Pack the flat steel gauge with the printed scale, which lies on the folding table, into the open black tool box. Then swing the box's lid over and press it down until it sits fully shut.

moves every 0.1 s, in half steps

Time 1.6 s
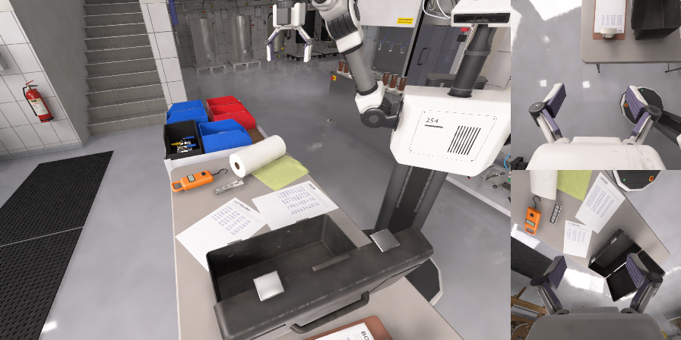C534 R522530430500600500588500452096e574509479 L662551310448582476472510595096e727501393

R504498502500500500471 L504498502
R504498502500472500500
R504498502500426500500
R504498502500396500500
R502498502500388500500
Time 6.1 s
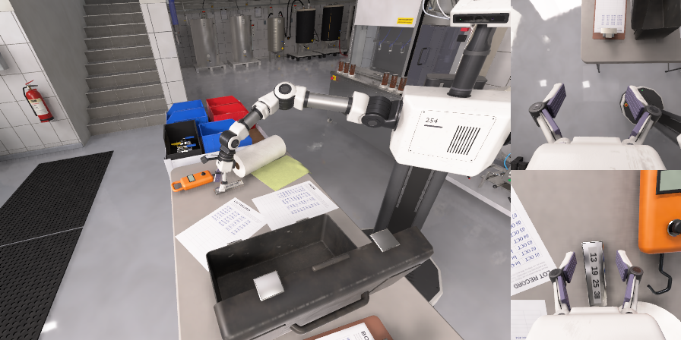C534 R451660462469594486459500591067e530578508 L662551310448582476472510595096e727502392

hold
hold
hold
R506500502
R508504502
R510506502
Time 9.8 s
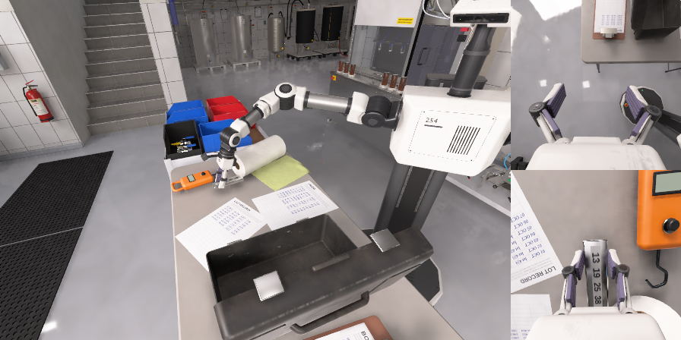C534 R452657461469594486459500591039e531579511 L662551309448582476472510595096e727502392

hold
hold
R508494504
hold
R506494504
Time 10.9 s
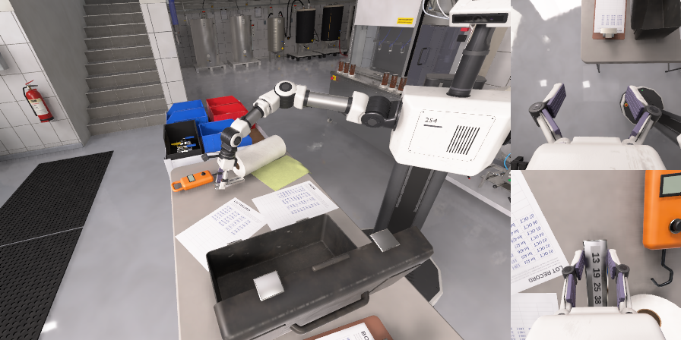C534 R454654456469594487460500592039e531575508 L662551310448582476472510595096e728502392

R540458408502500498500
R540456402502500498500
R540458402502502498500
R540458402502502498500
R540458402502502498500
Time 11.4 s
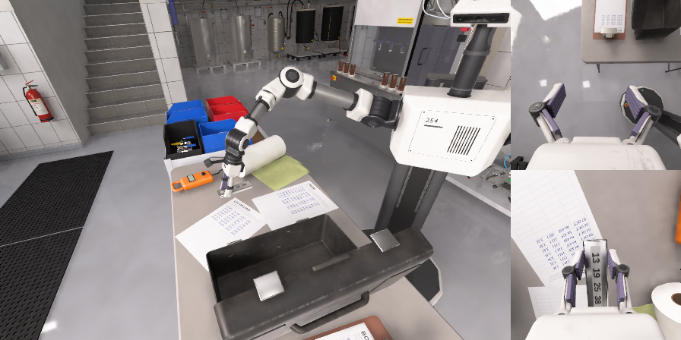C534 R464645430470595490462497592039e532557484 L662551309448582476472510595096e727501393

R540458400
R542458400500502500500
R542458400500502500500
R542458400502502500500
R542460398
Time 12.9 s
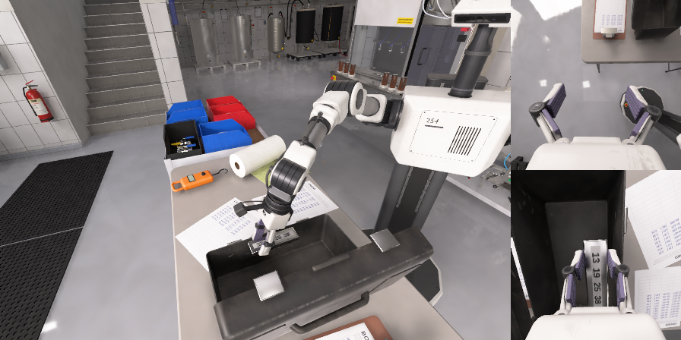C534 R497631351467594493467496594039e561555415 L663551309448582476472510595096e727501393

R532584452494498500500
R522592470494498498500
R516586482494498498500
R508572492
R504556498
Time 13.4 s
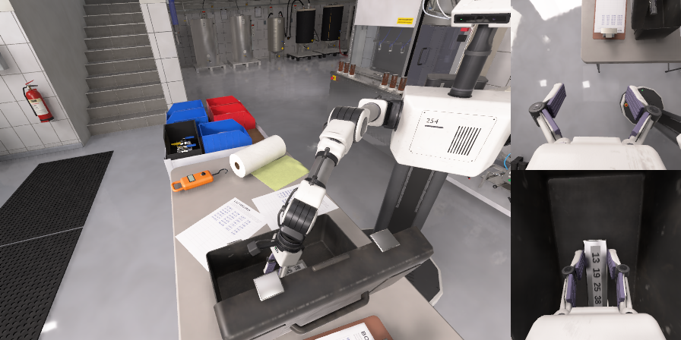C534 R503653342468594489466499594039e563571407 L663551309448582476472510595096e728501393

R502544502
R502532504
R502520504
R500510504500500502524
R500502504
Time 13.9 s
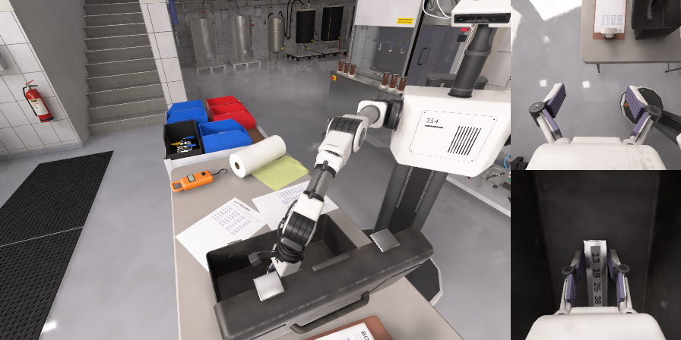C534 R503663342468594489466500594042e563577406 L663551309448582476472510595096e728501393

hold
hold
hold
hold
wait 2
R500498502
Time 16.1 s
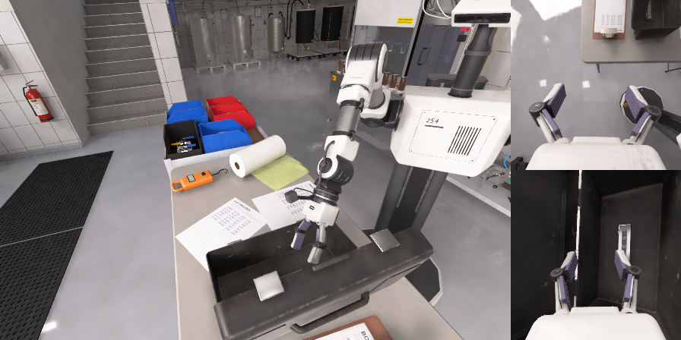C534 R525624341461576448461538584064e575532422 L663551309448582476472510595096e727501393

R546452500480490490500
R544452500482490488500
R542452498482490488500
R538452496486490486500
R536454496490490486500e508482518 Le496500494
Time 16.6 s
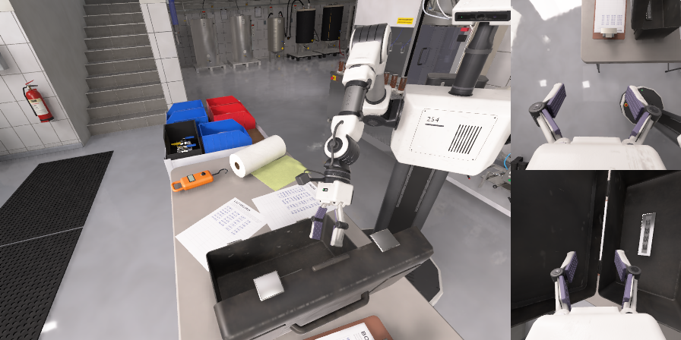C534 R535610340474570434459554573064e578522429 L663551309448582476472510595096e727500393

R536450492494490484500
R544440490496488480500
R548420486500488476500
R548418482504488474500
R552416470510488472500
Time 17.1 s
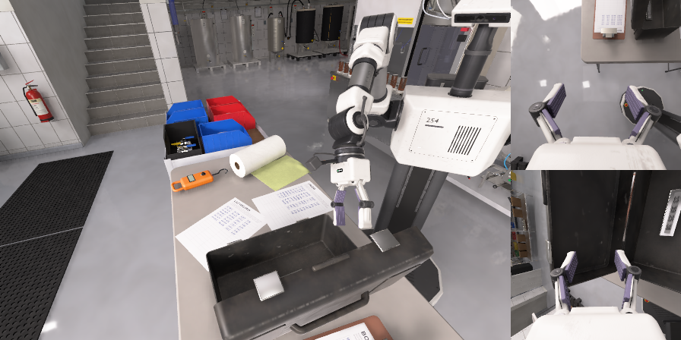C534 R547594336495573432464562570064e583517434 L663551310448582476472510595096e727501393

R556418458516490472500
R558434450522490474500
R554454446522492476500
R548470450518494480500
R540480458514494486500
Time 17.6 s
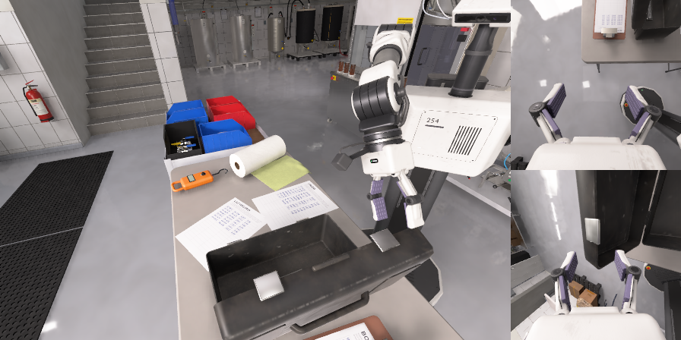C534 R560581325513584447471555579064e589522423 L663551309448582476472510595096e727501393

R528486474508496490500
R514492490
hold
hold
hold
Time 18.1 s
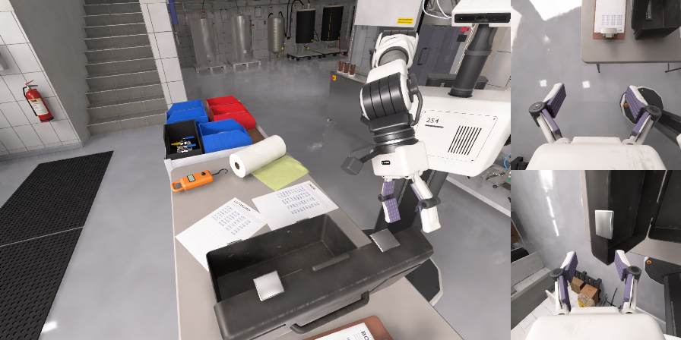C534 R563579321517585450472553580064e590526419 L663551310448582476472510595096e728501393

hold
R500500500
R498500500
hold
hold
hold
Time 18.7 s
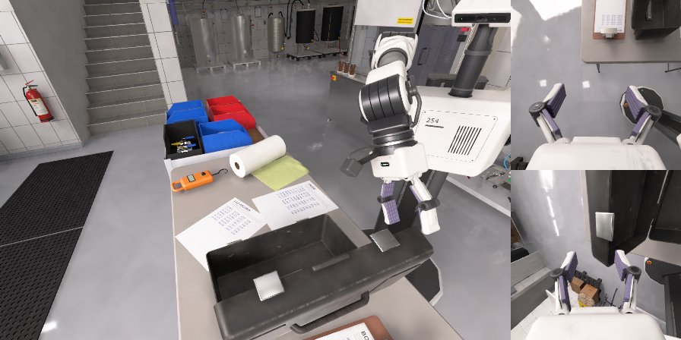C534 R563580321518585450472553580064e590526418 L663551309448582476472510595096e727501393

R510524490
R518550478500498500500
R518564470
R514562470
R508556480
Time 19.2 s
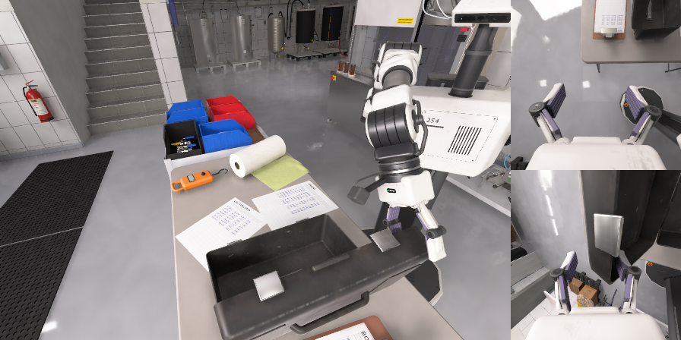C534 R566592314518585451471552580064e590533412 L663551309448582476472510595096e727501393

R502542498
R496518520496500500500
R490496536
R486482548494500498500
R482478554494500498500
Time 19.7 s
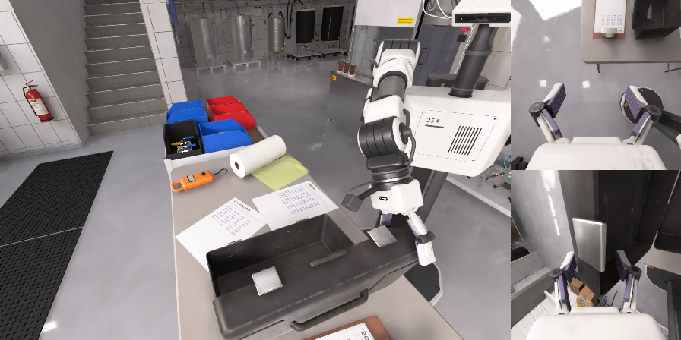C534 R565596319519583448471555578064e589529415 L663551309448582476472510595096e728501393

R480480562494500498500
R478484566494500498500
R474490572494500496500
R472496576494500496500
R474500574494500498500
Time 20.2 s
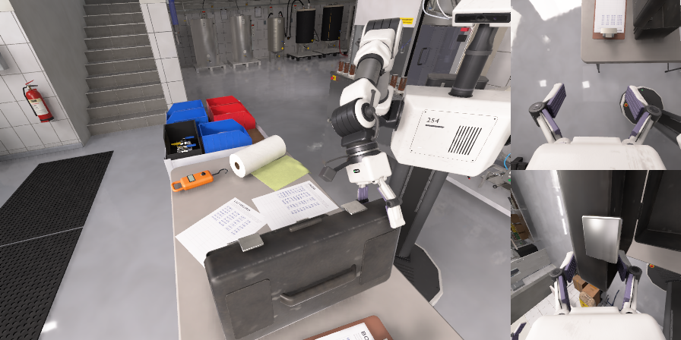C534 R559592336521579442473561574064e584519431 L663551309448582476472510595096e727501393

R474504572494498498500
R474508572494498498500
R474512574492500498500
R476518572492500498503
R478524570492500496510
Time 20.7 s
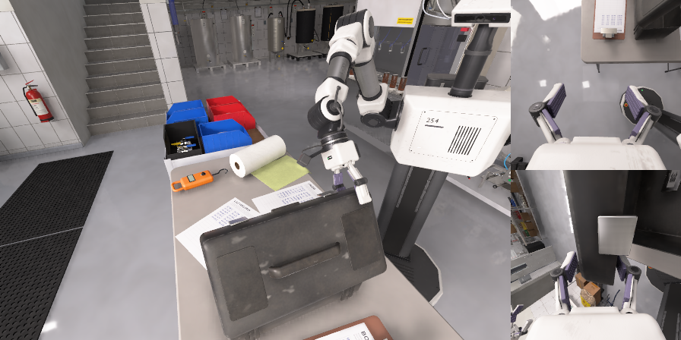C534 R552595354523574436474568569065e572516450 L663551309448582476472510595096e727501393

R480536560492500496500
R482546552494500498508
R486556544494500498500
R488560538492500498505
R490562534492500498500
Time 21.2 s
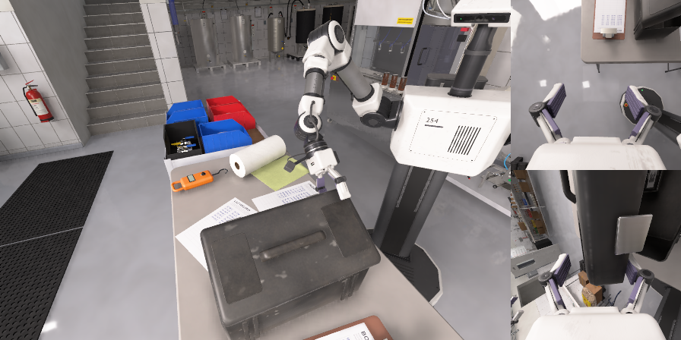C534 R547608368525567430477574563086e556523464 L663551309448582476472510595096e727501393

R492558530494500498500
R494554526494500498500
R496550522494502498500
R498544518496500498500
R498536516498500498500
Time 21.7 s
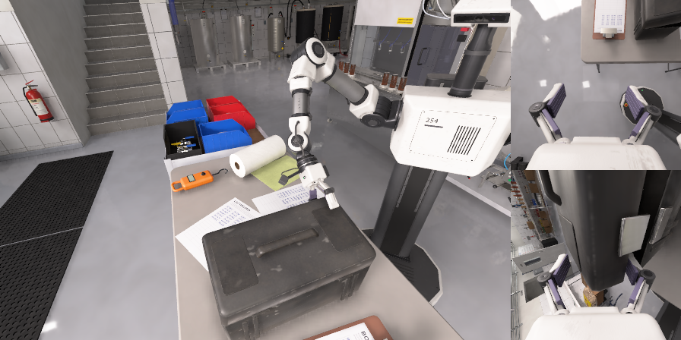C534 R544623374527562426479578558086e545535469 L662551309448582476472510595096e727501393

R496524518
R496514524
R498512522500500502500
R498512518
R498514514
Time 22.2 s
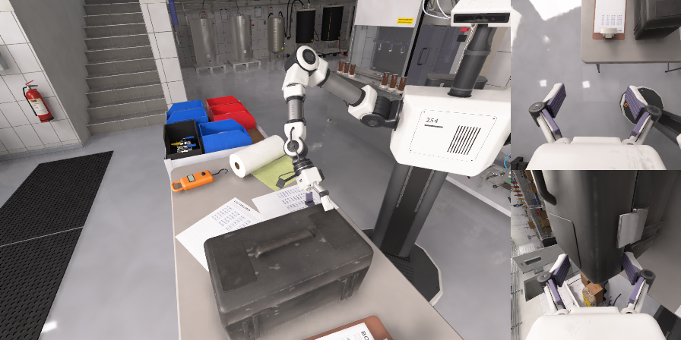C534 R543629379527561426479579558086e540540475 L662551310448582476472510595096e727501393

R498512512
R498512516
R496510518
R498506514
hold
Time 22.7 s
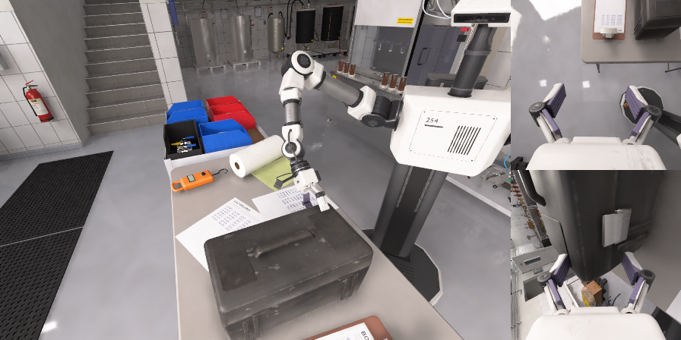C534 R541632382527561426479579558086e537544479 L662551310448582476472510595096e727501393

hold
hold
hold
hold
R504496504
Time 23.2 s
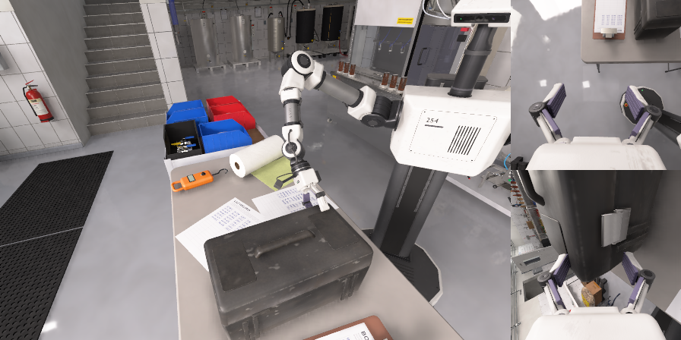C534 R542632382527562426479579558086e537544479 L663551309448582476472510595096e727501393

hold
hold
R502496502
hold
R502498502
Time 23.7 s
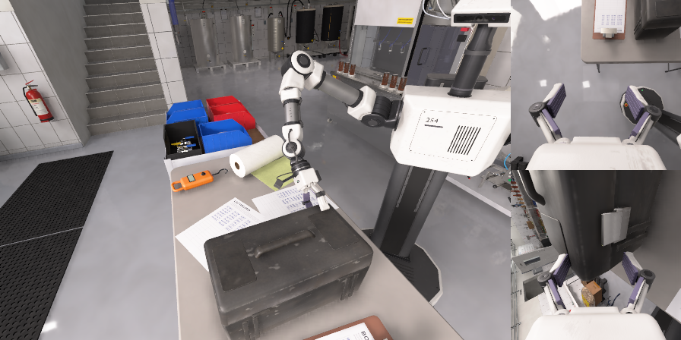C534 R542632382527562426479579558086e537544480 L662551309448582476472510595096e727501393

R502502502
R502506502
R502508502
R502512502
R502514502
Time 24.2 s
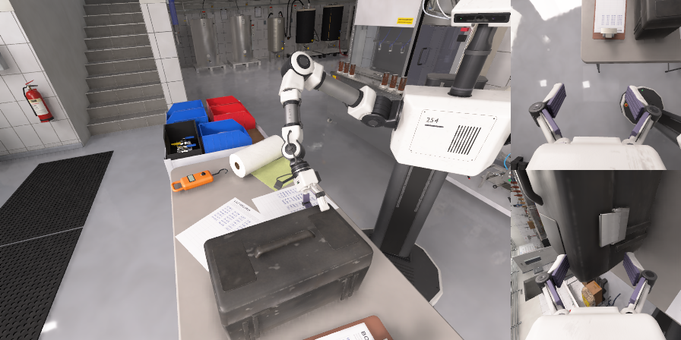C534 R542633382527561425479579557089e537545479 L663551310448582476472510595096e727501393

R502496502
hold
hold
R502500502
hold
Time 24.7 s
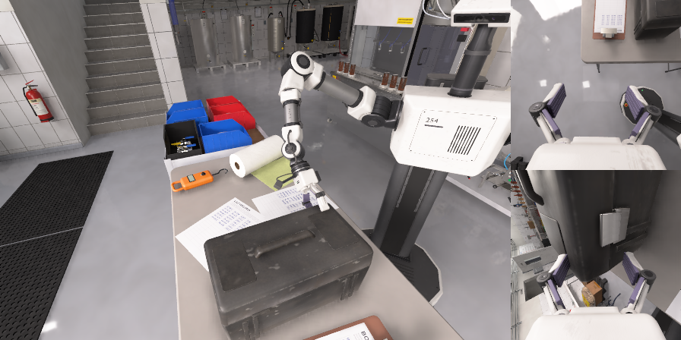C534 R542633382527561426479579557087e537545479 L663551310448582476472510595096e727501393

hold
R500482502
R496462500502500500509
R490440498
R484422494500498500500
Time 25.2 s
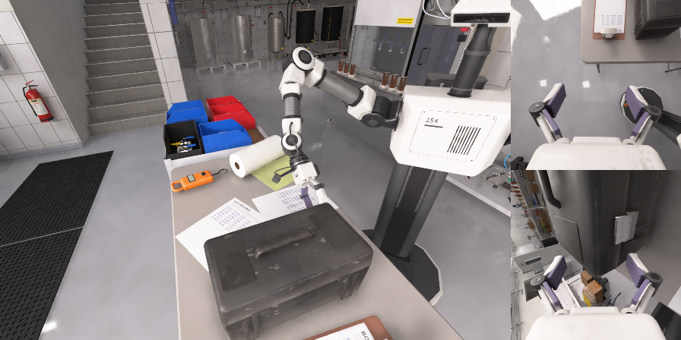C534 R540624382527562426479579558096e539542482 L662551310448582476472510595096e727501393

R482408494498484500500
R480402494500468500500
R480400494500462500500
R480404492500460500500
R486416494498458500500
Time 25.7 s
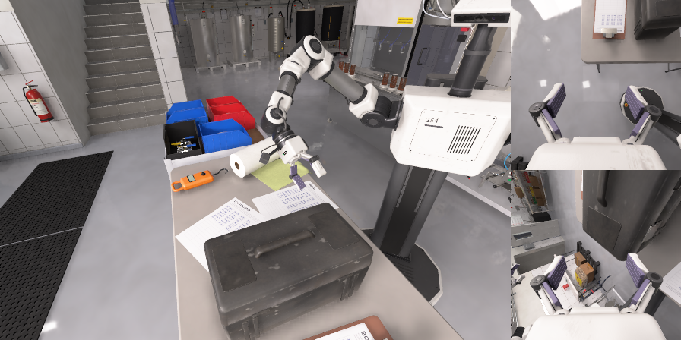C534 R534599380546562437463578550096e545533477 L662551309448582476472510595096e727501393

R492436496498460500500
R498462498498474500500
hold
hold
hold
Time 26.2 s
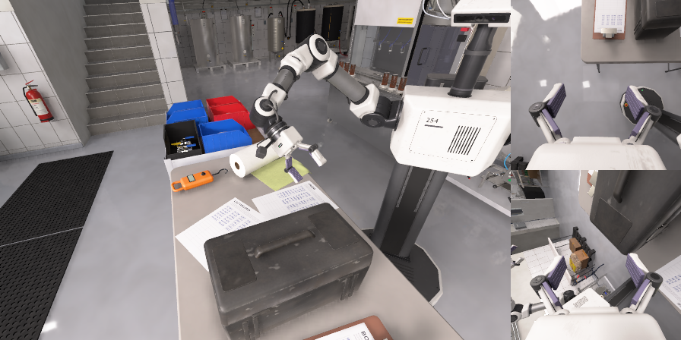C534 R533593379555562444456579543096e547531469 L662551310448582476472510595096e727501393

hold
hold
R502500498
hold
hold
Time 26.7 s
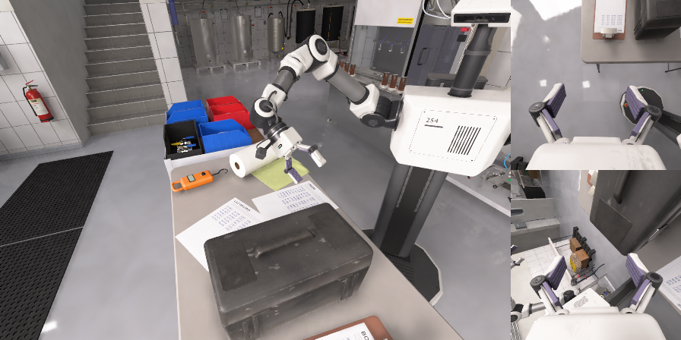C534 R532593379556562444456579543096e547532469 L662551309448582476472510595096e727501393

R504498502
hold
hold
hold
hold
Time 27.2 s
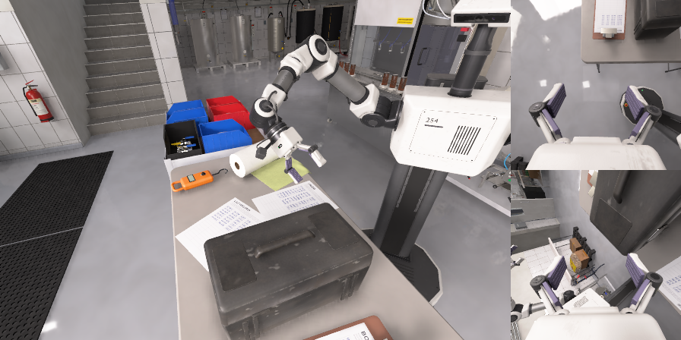C534 R532593379556562444456579543096e547532469 L662551310448582476472510595096e727501393

hold
hold
hold
hold
hold
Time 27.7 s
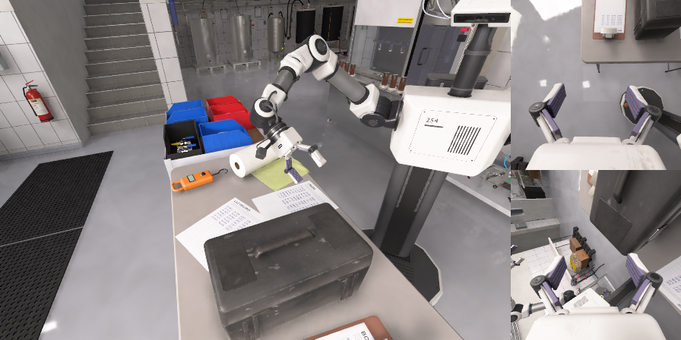C534 R532593379556562444456579543096e547532469 L662551309448582476472510595096e727501393

done
